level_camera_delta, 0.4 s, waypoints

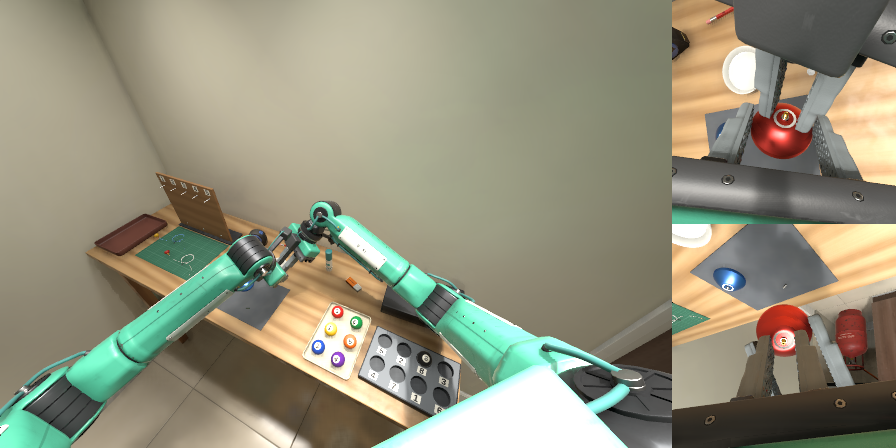R -158 546 475, -63 74 -23, 53 20 -82, 20. L -174 560 467, 4 85 53, 67 37 -65, 54. Camera 1506, 0 63 77, 100 0 0

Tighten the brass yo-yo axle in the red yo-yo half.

R524473509 L496507500500500499491
